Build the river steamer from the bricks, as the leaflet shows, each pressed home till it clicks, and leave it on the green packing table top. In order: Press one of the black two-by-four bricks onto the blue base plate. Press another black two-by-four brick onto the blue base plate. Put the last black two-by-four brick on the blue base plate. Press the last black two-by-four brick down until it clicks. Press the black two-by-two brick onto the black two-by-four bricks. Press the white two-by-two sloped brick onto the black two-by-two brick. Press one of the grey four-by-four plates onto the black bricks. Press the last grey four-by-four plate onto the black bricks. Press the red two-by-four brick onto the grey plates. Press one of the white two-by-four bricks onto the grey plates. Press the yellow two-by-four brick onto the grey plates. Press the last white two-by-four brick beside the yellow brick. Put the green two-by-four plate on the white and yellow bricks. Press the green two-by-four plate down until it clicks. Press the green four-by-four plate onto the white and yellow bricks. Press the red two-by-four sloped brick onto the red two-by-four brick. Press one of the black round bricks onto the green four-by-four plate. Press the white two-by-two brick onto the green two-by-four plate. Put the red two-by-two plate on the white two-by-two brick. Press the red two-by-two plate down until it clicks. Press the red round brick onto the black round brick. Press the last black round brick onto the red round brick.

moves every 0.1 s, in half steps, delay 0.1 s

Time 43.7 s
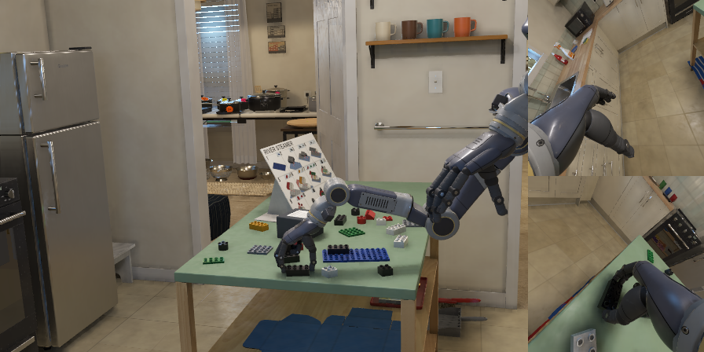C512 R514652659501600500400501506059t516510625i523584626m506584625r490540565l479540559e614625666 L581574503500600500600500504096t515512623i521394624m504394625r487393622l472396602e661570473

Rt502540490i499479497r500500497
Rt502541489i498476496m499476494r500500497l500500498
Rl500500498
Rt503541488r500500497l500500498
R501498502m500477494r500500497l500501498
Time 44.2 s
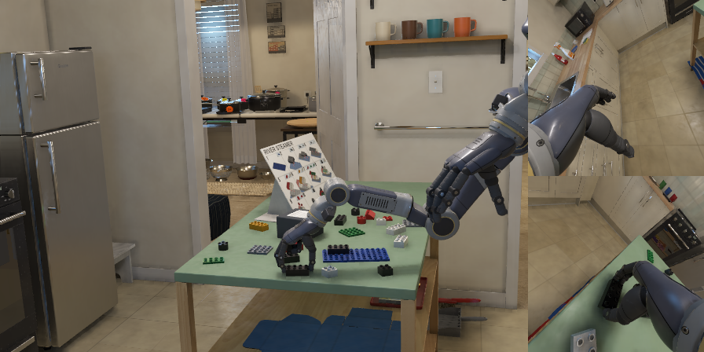C512 R514652659501600500400501506057t515511625i523583625m506583625r490540561l479540555e614625666 L581574503500600500600500504096t515512623i521394624m504394625r487393622l472396602e661570473

R501486502
R506472506m500478494r500501497l500501498
R529464524
R556462547
R573470563i499478496r500501499l500501498
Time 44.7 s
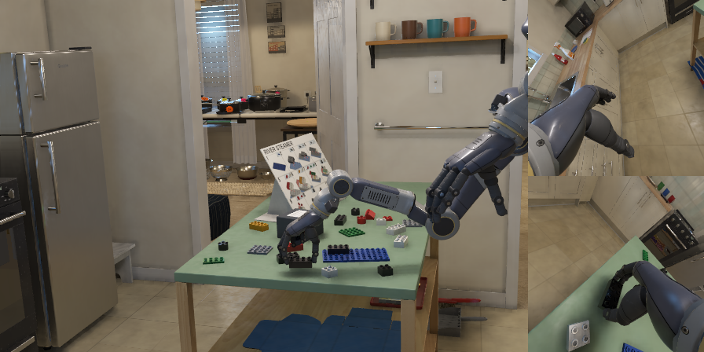C512 R518646663500600500400500506057t515511624i523583625m506583625r490541557l478541552e615625667 L581574503500600500600500504096t515512623i521394624m504394625r487393622l472396602e661570473

R582480569
R586490571e554526518
R583494571i498478497r499502499
R576496563499502498500
R564500552
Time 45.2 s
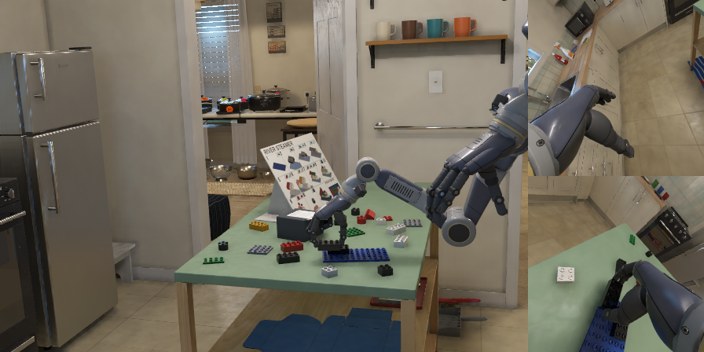C512 R540642682500600500400500506057t515511624i524583625m506583625r490542556l478542551e629632672 L581574504500600500600500504096t515512623i521394624m504394625r487393622l472396602e661570473

R536506531
R512512511
hold
hold
hold
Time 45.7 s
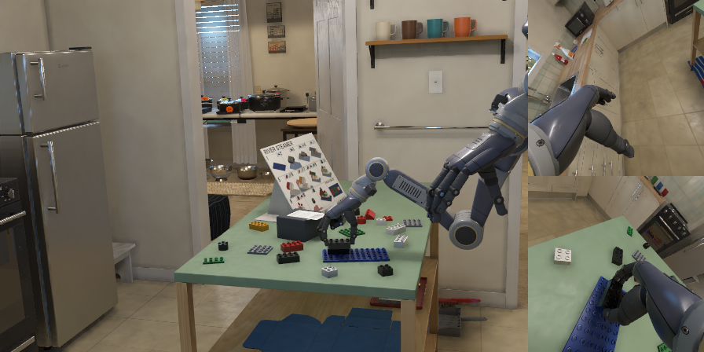C512 R546644687500600500400500507057t515511624i523583625m506583625r490543556l478542551e635635671 L581574504500600500600500504096t515512623i521394624m504394625r487393622l472396602e661570473

hold
R501508502501498502500
R499516503
R501520502500498500500
R501520502
R501518502
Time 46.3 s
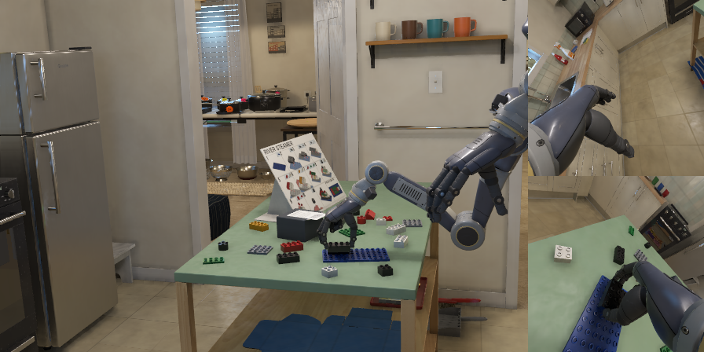C512 R546647687500600500400500506057t515511624i523583625m506583625r490543556l478542551e636635670 L581574504500600500600500504096t515512623i521394624m504394625r487393622l472396602e661570473

R502512503
R502508503
R501506502
hold
R503502501
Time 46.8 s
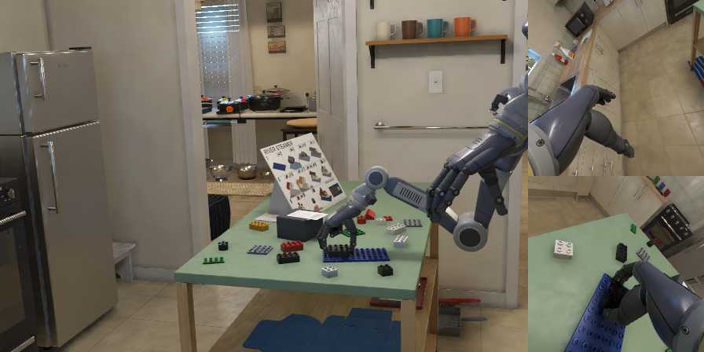C512 R546650688500600500400500505057t515511624i523583625m506583625r490543556l478542551e637636670 L581574504500600500600500504096t515512623i521394624m504394625r487393622l472396602e661570473

hold
hold
R501508502
R502514503
R504522502
R504528502
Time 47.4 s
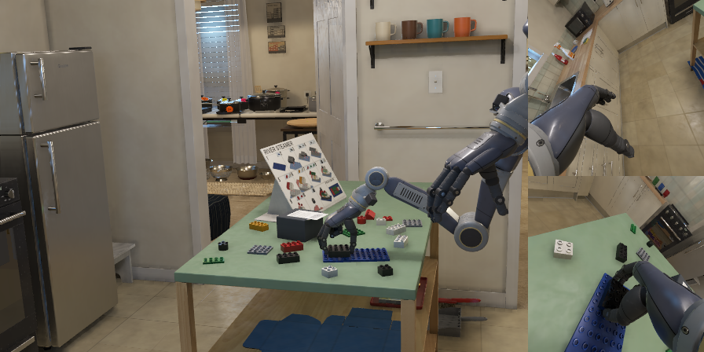C512 R546651688499600500400499505057t515511624i523583625m506583625r490543556l478542551e637636669 L581574503500600500600500504096t515512623i521394624m504394625r487393622l472396602e661570473

R502534503
R502536503
R504534502
hold
hold
R504516502t501523497i499489499m500489498
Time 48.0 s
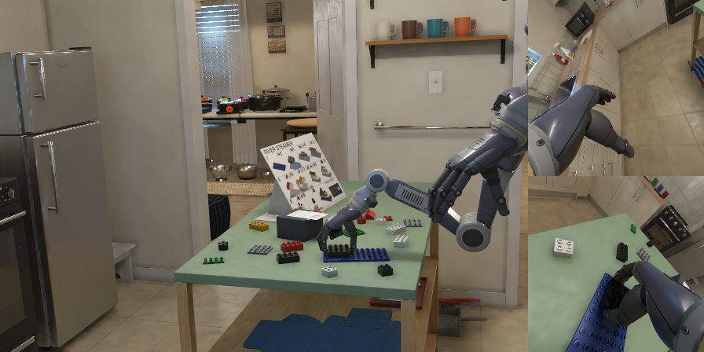C512 R546652688498600501400498505057t515510624i523582625m506582625r490543556l478542551e638636669 L582574503500600500600500504096t515512623i521394624m504394625r487393622l472396602e660570473

R504502502t500501500i500500501m500500501
R504500502t500498500i500501500m500501500
Rt500498500i500503500m500502500
Rt500497500i500503500m500503500
R503494501t500492500i500507500m500507500r500499502l500499501
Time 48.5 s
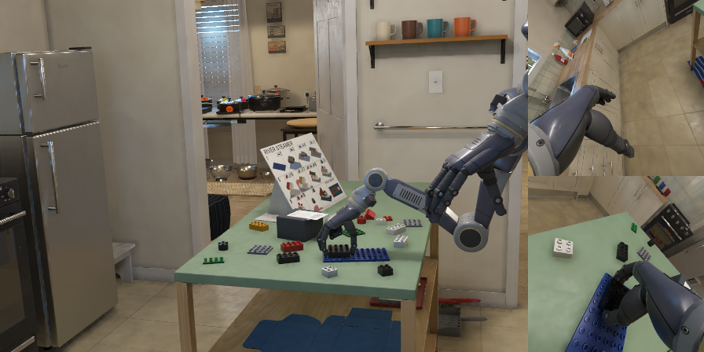C512 R546652688500600500400500505062t515507624i523584625m506584625r490543556l478542551e638636669 L581574504500600500600500504096t515512623i521394624m504394625r487393622l472396602e660570473

R501474502t500495500i500505500m500507500r501497503l501497503
R502456506t500499500i500501500m500504500r500498506l500499504
R505448530500504500500m500499500r500499504l500499503
R510446560500506500500t500505500i500497500m500495500r500500507l501499506
R513450580500506500500t500513500i500490500m500488500
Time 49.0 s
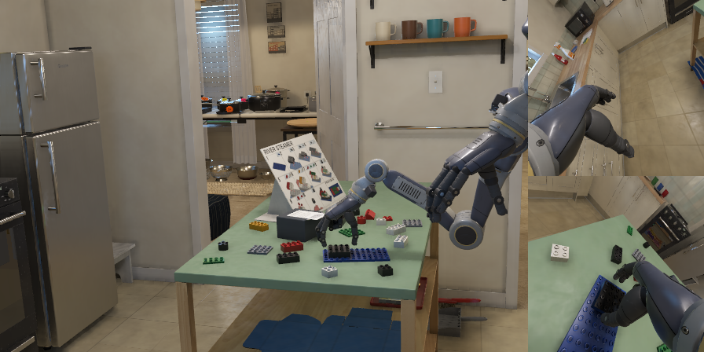C512 R546644691500600500400500507072t515503624i523589626m506591625r490540561l478540554e634634672 L581574503500600500600500504096t515512623i521394624m504394625r487393622l472396602e661570473

R515456590500506500500i500489500m500488500
R514460593500506500500t500505500i500499500m500498500
R513464596500508500500t501517498i500493499m500493499r500500498l500501499
R514470597500508500500t500501500i500498500m500499500r499500500l500500501e487468551
R514474597500508500500t501514498i500489499m500490499r500500499l500501499
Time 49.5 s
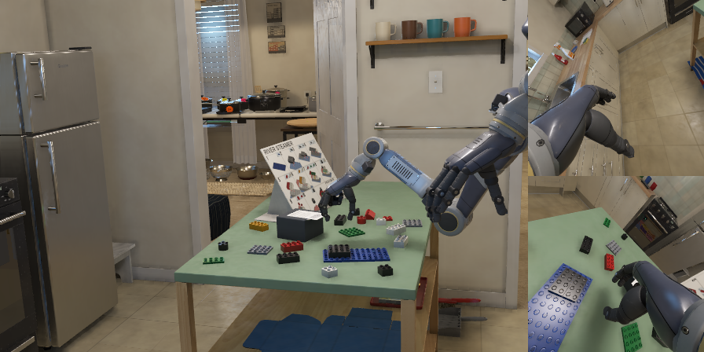C512 R549631715500600500401500513050t515516624i523581626m506581625r490540566l479539559e628627683 L581574504500600500600500504096t515512623i521394624m504394625r487393622l472396602e661570473

R516478599500508500500t499495501i501500500m500500501r500500501l500500501
R514482600500506500500i500501500
R514488600501506502500r500500501
R516494599501508502500
R516502599502508499500
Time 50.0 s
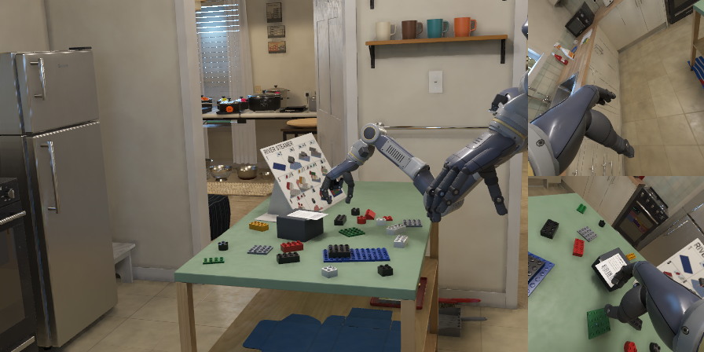C512 R553626743500600499402500519044t515518624i524577625m506577626r490540566l479539559e625617697 L581574504500600500600500504096t515512623i521394624m504394625r487393622l472396602e661570473

R514512597503508501500t500499500
R513524596501508502500
R513536591501508502500
R513554580503508501500
R511568566503506501500
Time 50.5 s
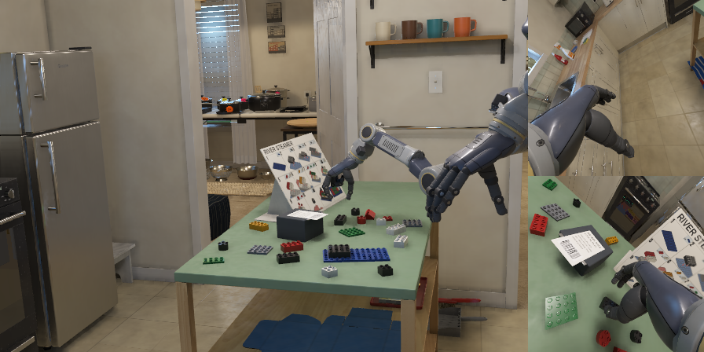C512 R556631770500600499404500526045t515517625i523577625m506577626r490540566l479539560e625605707 L581574504500600500600500504096t515512623i521394624m504394625r487393622l472396602e661570473

R507564545503506501500
R505548523
R503526508
R501508502
R502500499500502500500
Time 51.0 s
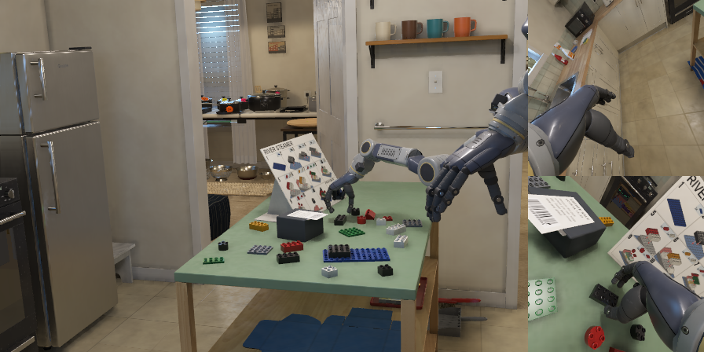C512 R558646781500600500405500530045t515517625i523577625m506577626r490540566l479539560e625600711 L581574504500600500600500504096t515512623i521394624m504394625r487393622l472396602e661570473

R501498497
hold
R502502499t500503500i500497500m500497500
R501514497t501508499m500496499r500500499
R501526497t500504500m500496500r500499500
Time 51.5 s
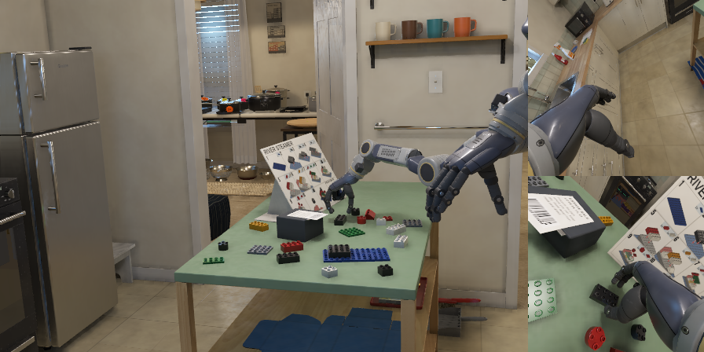C512 R558646781500600500405500531045t515517625i523577625m506577626r490540566l479539560e625600711 L581574504500600500600500504096t515512623i521394624m504394625r487393622l472396602e661570473

R501528497t500505500i500495500m500495500r500499500
R502524499t499503500i500495500m500495500r500500501
R502512499t500504500i500495500m500495500
R502502499t500504500i500495500m500495500
Rt500499500i500495500m500495500
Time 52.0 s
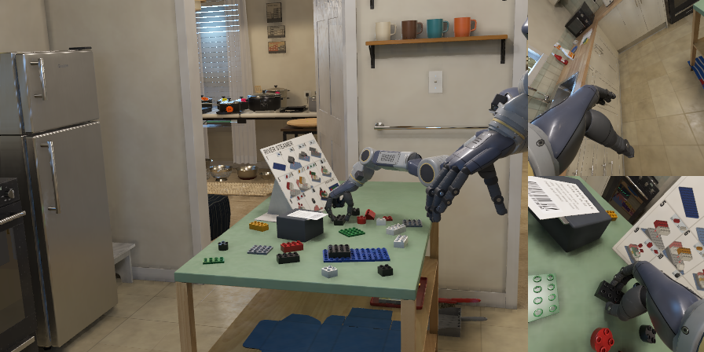C512 R558652780500600500405500531030t515524624i523570625m506569625r490540566l479539560e625600711 L581574504500600500600500504096t515512623i521394624m504394625r487393622l472396602e661570473

Rt500501500i500499500m500499500
Rt501517496i499493498m500493497r500500498l500500499
Rt503534488i498487496m500487494r500500497l501500497
R501498497t505541482i498482493m499482491
Rt505539483r500500497
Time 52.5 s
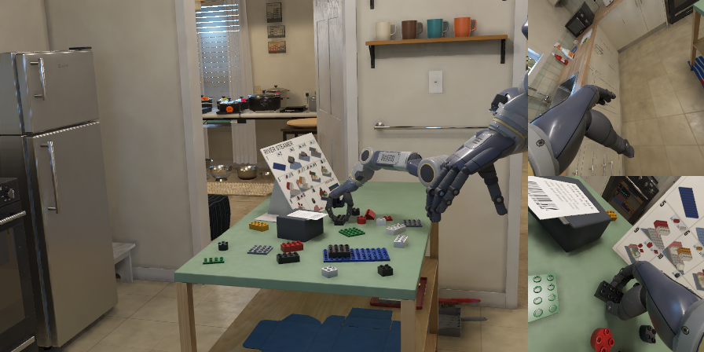C512 R558653780500600500405500531026t515526624i523567625m506567625r490540565l479539559e625600711 L581574504500600500600500504096t515512623i521394624m504394625r487393622l472396602e661570473

Ri498480493m499480491r500500497l501500497
hold
Rt504538483r500500497
Rr500500497l500500498
R502490499
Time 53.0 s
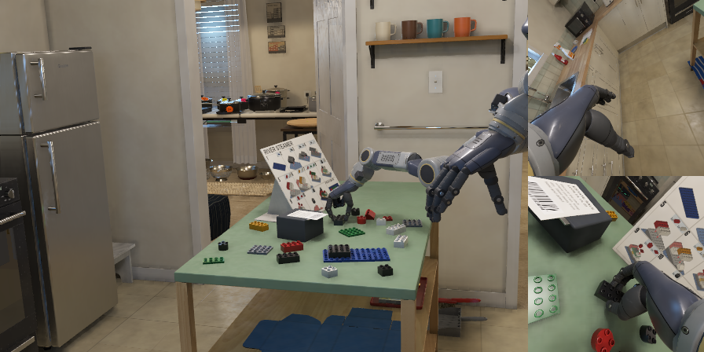C512 R557653780500600500405500531025t515527624i524567625m507567625r490540561l480539555e625601710 L581574504500600500600500504096t515512623i521394624m504394625r487393622l472396602e661570473

R502478499
R510472479500488500500r500501498l500501498
R525470446500464500500
R538476422500448500500
R546482409500440500500r499501499l500501499
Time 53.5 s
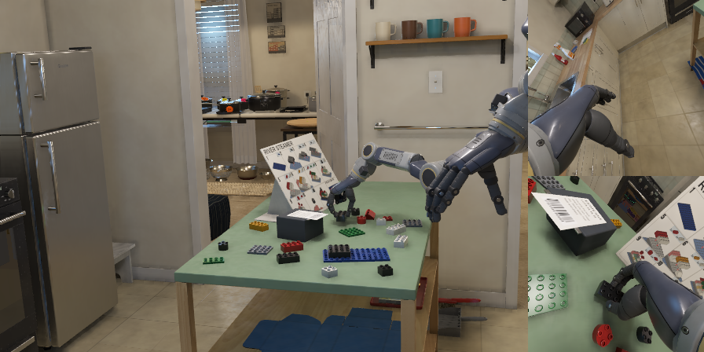C512 R560647775500600500402500519025t515527624i524567625m507567625r491540558l479540552e626605708 L581574504500600500600500504096t515512623i521394624m504394625r487393622l472396602e661570473

R547488402500438500500
R543490399497438499500
R534492398497436499500r500502499l500501500e520528483
R526494396497436499500
R515496393499438498500
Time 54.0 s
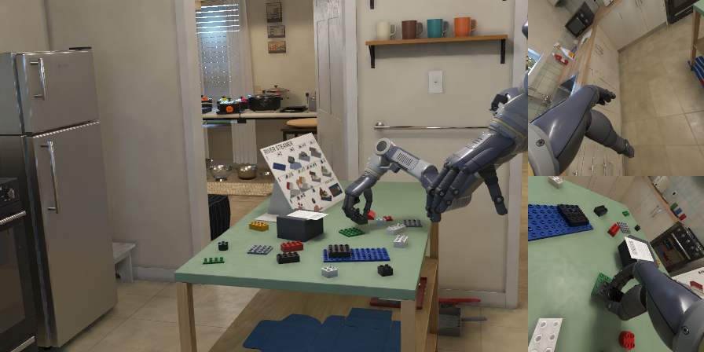C512 R571644748499600501408500462025t515527624i524567625m507567625r490542557l478541551e633617701 L581574504500600500600500504096t515512623i521394624m504394625r487393622l472396602e661570473

R502496392499436498500
R494496393497436499500
R485496394497438499500e487502487
R474496396499438498500e487494499
R470498396499436498500e485486510
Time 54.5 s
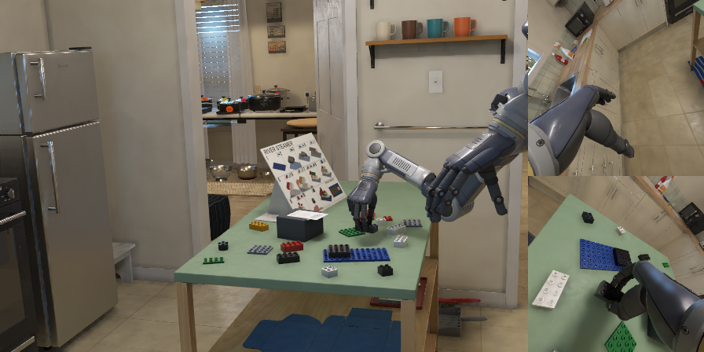C512 R571642719499600501445500416025t515527624i524567625m507567625r490543556l478542551e632622695 L581574504500600500600500504096t515512623i521394624m504394625r487393622l472396602e661570473

R469500403497440499500e482482513
R474500415497448499500e480478513
R484504437497462499500e484484508
R495510473e496492505
R500510496e503498505
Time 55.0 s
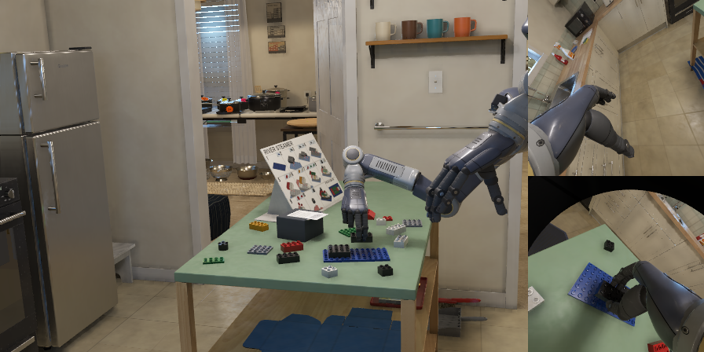C512 R563643695500600501493501400025t515527624i524567625m507567625r490543556l478542551e628618698 L581574504500600500600500504096t515512623i521394624m504394625r487393622l472396602e661570473

hold
hold
hold
hold
R500506500501498502500
R498512501e503496505
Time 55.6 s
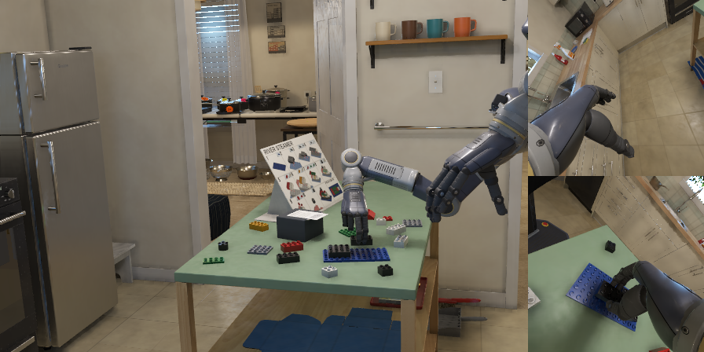C512 R563644694500600500494500400025t515527624i524567625m507567625r490543556l478542551e628617699 L581574504500600500600500504096t515512623i521394624m504394625r487393622l472396602e661570473

R500518500e505494508
R501522502e506498506
R500518500e501500502
R498510501
R500508500
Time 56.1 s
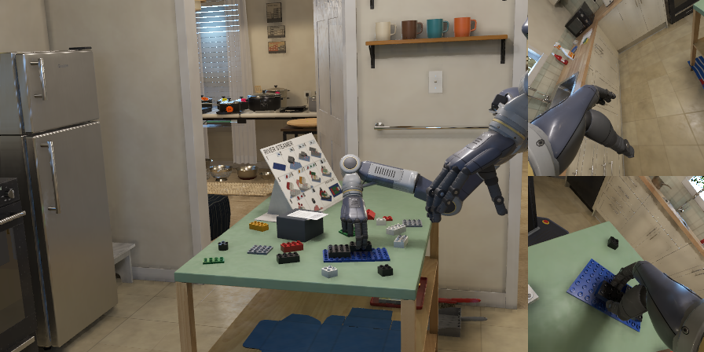C512 R562649694500600500495500400025t515527624i524567625m507567625r490543556l478542551e630617700 L581574504500600500600500504096t515512623i521394624m504394625r487393622l472396602e661570473

R502506499
R502504499
hold
hold
R502510499
R500516500
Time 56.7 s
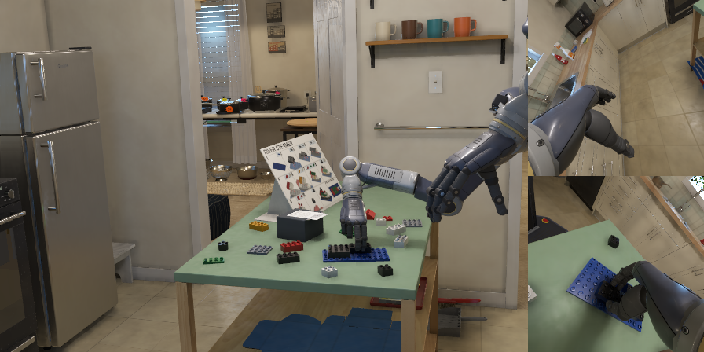C512 R562650694499600500495500400025t515527624i524567625m507567625r490543556l478542551e630617699 L581574504500600500600500504096t515512623i521394624m504394625r487393622l472396602e661570473

R500522500499500498500
R500528500
R500532500
R500534500
R500534500
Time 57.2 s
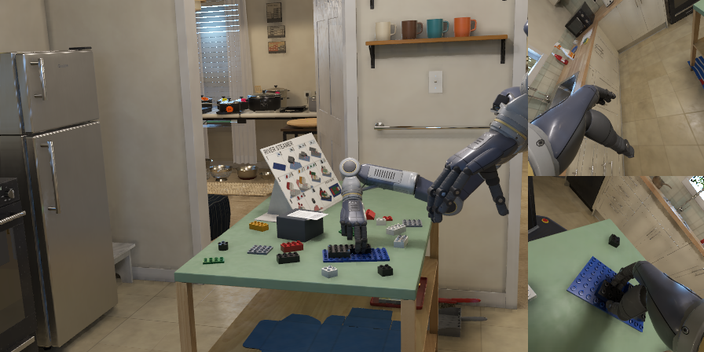C512 R562651694499600500495500400025t515527624i524567625m507566624r490543556l478542551e629617699 L581574503500600500600500504096t515512623i521394624m504394625r487393622l472396602e661570473

R501534502
hold
hold
R501516502t502521494i499490498m499490497
R501502502t500500501i500499500m500499500
R500500500t500499500i500501500m500501500
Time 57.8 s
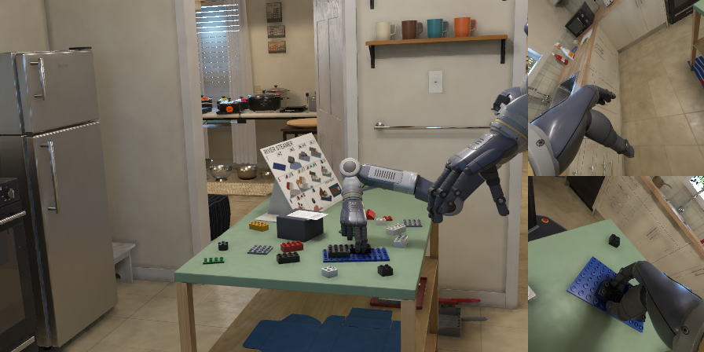C512 R562651694500600500495500400026t515526624i524566625m507566624r490543556l478542551e629617699 L581574503500600500600500504096t515512623i521394624m504394625r487393622l472396602e661570473

R501498502t500498500i500503500m500502500
R503478501t500498499i500504500m500504500
R504458500t500496499i500505500m500505500r500499502l500499501e498484515
R504468500r500499504l500500503e501486516
R503490501t500499500i500501500m500502500l500499504
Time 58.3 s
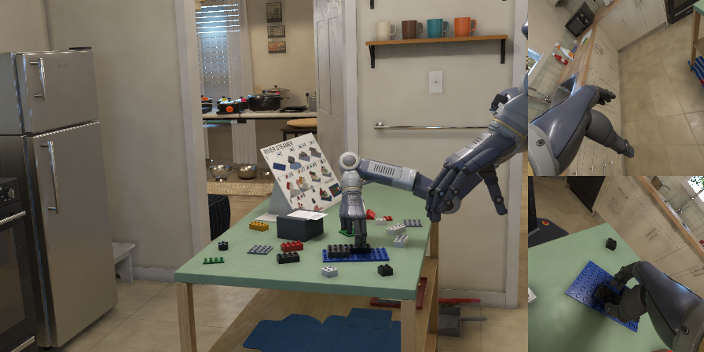C512 R562646694500600500495500400035t515521624i524571625m507571624r490542557l478541551e629616701 L581574504500600500600500504096t515512623i521394624m504394625r487393622l472396602e661570473

Ri500500501m500501501r500498506l501497504
Rr500499505l501498505
Ri500501500r500500501l500500501
Rt499497501i499505501m499496498l500501500
Rt499487502i497516502m498483487r500500499
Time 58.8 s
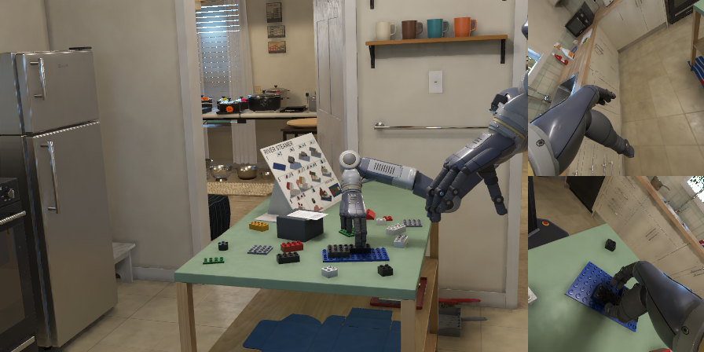C512 R562645694500600500495500400037t515520624i524572625m507573625r490541563l478540557e629615701 L581574504500600500600500504096t515512623i521394624m504394625r487393622l472396602e661570473

Rt500476501i496523501m499471467r500500502l500500501
Rt500472498i495527497m500476458l500500502
Rt501479497i494519496m501488464r500500502l501499503
Rm501498480r500500502
Ri497503499
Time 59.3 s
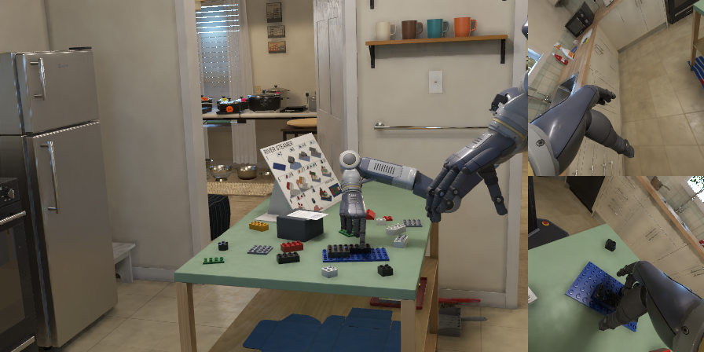C512 R562646694500600500495500400069t515490624i517605624m506543579r490541564l479539559e629615701 L581574504500600500600500504096t515512623i521394624m504394625r487393622l472396602e661570473

Rr500499501
R500500500500502500500t500508501i500496501m500500499r500499501
R492498498500514500500t500515501i500488502
R482498497500530500500t500515499
R472498497500546500500t499512494i499486496
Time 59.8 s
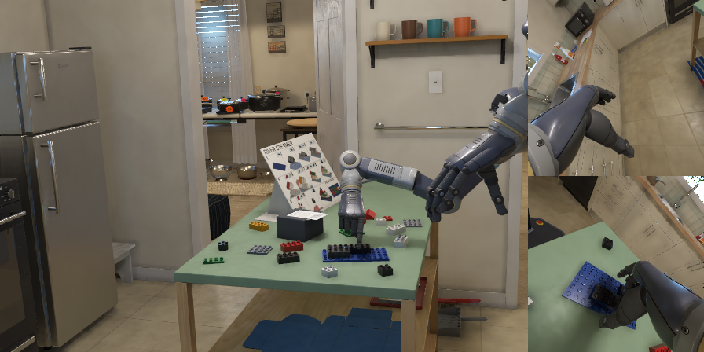C512 R560645694500600500487500401057t516498624i515598625m506543574r490540566l479539559e629616701 L581574504500600500600500504096t515512623i521394624m504394625r487393622l472396602e661570473

R466496495500556500500t500512487i500489491
R463496495500560500500t500511484i500488484
R461496494499562503500t501510488i501489486
R461496494499562503500i500496492
R462496493500562500500i501496497
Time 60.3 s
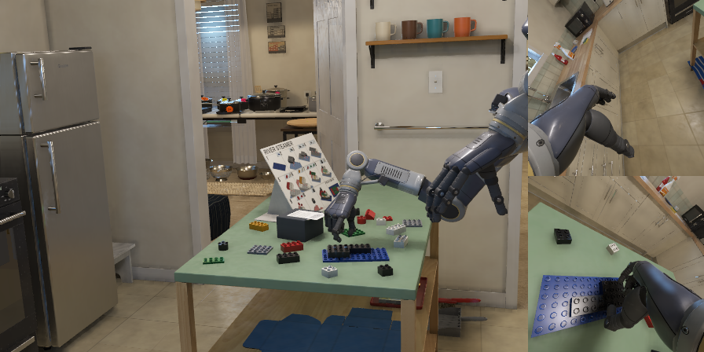C512 R550645693500600500437500423029t516516608i516578609m506543574r490540566l479539559e631621696 L581574504500600500600500504096t515512623i521394624m504394625r487393622l472396602e661570473

R462496493500562500500i500498498
R461496494501562502500t500504499i501494498m500500498r500500498l500500498e503512482
R461496494501562502500t500501499i500499499m500500499r499500500l500500501
R462496493500560500500t500499500i500501501m500500501l500500501
R463498495500560500500t500498500m500500501r500500501l500500501
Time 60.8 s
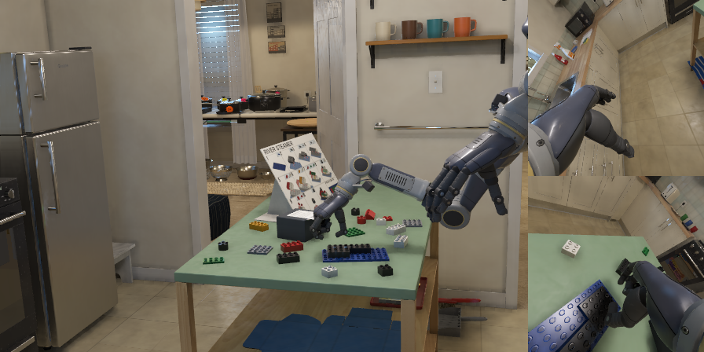C512 R539644691500600500404500472024t516520606i517574607m506543573r490540565l479539559e632625691 L581574504500600500600500504096t515512623i521394624m504394625r487393622l472396602e661570473

R463498495501562502500
R462498493501562502500
R461500494500562500500
R461500494500562500500
R461500494500562500500
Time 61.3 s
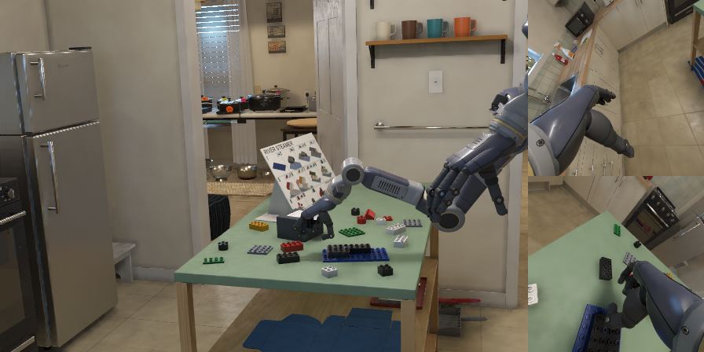C512 R527644689500600500405500531026t516518606i516576608m506544574r490540566l479539560e625625685 L581574504500600500600500504096t515512623i521394624m504394625r487393622l472396602e661570473

R462500496500562500500
R462500496501562502500e442466480
R463502495501562502500e438458478
R463504495500562500500
R462508496500562500500
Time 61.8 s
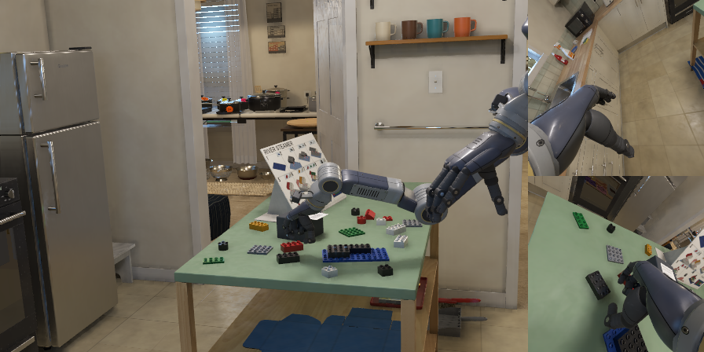C512 R516645687500600500439500579026t516518606i516576608m506544574r490540566l479539560e610617679 L581574504500600500600500504096t515512623i521394624m504394625r487393622l472396602e661570473

R463510495500560500500
R473510496500548500500
R485510498501534502500
R496506500501518502500
R501500502498506501500
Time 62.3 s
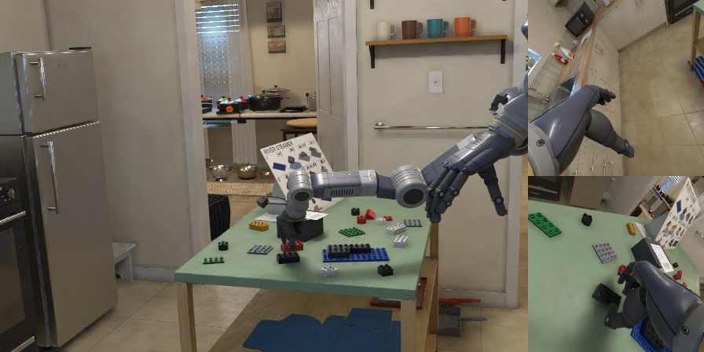C512 R508647686500600501479499598026t516518606i516576608m506544574r490540566l479539560e594600667 L581574503500600500600500504096t515512623i521394624m504394625r487393622l472396602e661570473

hold
hold
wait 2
R504500502
hold
hold
